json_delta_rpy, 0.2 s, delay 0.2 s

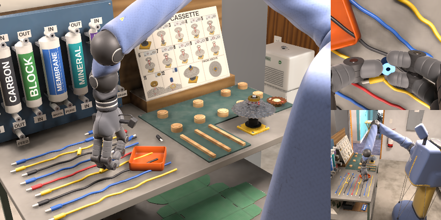R 720 14 867, 0 0 -100, -35 94 0, 4, tips 0 -15 158, 15 10 160, -15 13 161. Camera -172 675 1521, 65 -64 -41, -72 -69 -5

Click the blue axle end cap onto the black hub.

{"arm": {"position": {"x": -9.4, "y": -34.8, "z": 28.6}, "grip": 0.00, "index": {"index_x": 0.0, "index_y": -1.2, "index_z": -1.0}, "middle": {"middle_x": 0.0, "middle_y": -1.0, "middle_z": 0.0}}}
